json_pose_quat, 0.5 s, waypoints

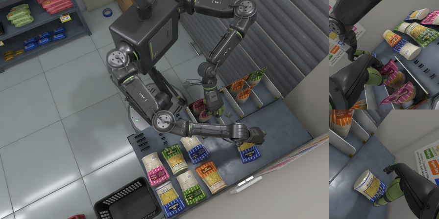R 672 -76 91, 15 -9 -98, 51 86 0, 95, tips 15 -8 124, 24 102 125, 7 102 126, -10 40 66, -21 39 59. L 438 -80 130, 0 0 -100, -84 54 0, 0, tips 18 -38 125, 21 -54 125, 4 -53 124, -13 -86 121, -28 -88 109. Base. Camera 565 -520 1170, -27 28 -92, 79 61 -4
{"right": {"position": [0.672, -0.076, 0.091], "rotation": [0.086, 0.264, 0.961, -0.023], "gripper": 0.095, "thumb": [0.015, -0.008, 0.124], "index": [0.024, 0.102, 0.125], "middle": [0.007, 0.102, 0.126], "ring": [-0.010, 0.040, 0.066], "little": [-0.021, 0.039, 0.059]}, "left": {"position": [0.438, -0.080, 0.130], "rotation": [0.002, -0.479, 0.878, 0.000], "gripper": 0.000, "thumb": [0.018, -0.038, 0.125], "index": [0.021, -0.054, 0.125], "middle": [0.004, -0.053, 0.124], "ring": [-0.013, -0.086, 0.121], "little": [-0.028, -0.088, 0.109]}, "base": [0.000, 0.000, 0.000]}

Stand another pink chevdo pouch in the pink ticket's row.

{"right": {"position": [0.672, -0.077, 0.091], "gripper": 0.096}, "left": {"position": [0.437, -0.079, 0.124], "rotation": [0.002, -0.477, 0.879, -0.001], "thumb": [0.019, -0.041, 0.124], "index": [0.021, -0.052, 0.124]}}
